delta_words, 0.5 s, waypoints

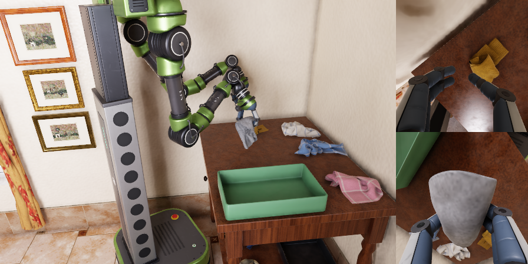R 208 601 1279, 8 99 -6, -81 10 58, 20, tips 0 -19 146, 12 18 147, -12 18 147. L 215 613 1651, -2 100 9, 80 7 -59, 24, tips 0 20 144, 12 -20 146, -12 -21 146. Base. Camera 1542, -2 43 90, 100 5 0

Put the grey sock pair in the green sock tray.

R right 85 up 16 near 181 cw 4 close 2t500501500i500499500m500499500 L right 81 down 46 near 6 tipnear 4 ccw 20 tipright 2 open 5t500503501i500498501m500498500 B500500500
